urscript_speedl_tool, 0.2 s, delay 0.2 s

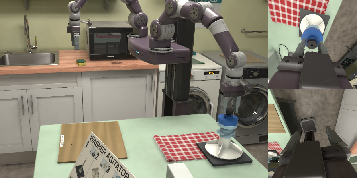R -339 404 1870, -1 100 0, -32 -1 95, 94. L 424 541 1262, 0 100 0, 97 0 24, 47. Base. Camera 761, 1 34 94, 100 -2 0

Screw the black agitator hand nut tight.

speedl(in_tool([0.000, 0.000, 0.000, 0.00, 0.00, 0.00]), a=5) # right
rq_move(0) # right
speedl(in_tool([0.004, 0.001, 0.001, 0.00, 0.01, -0.03]), a=5) # left
rq_move(235) # left
set_base([0.000, 0.000, 0.00])
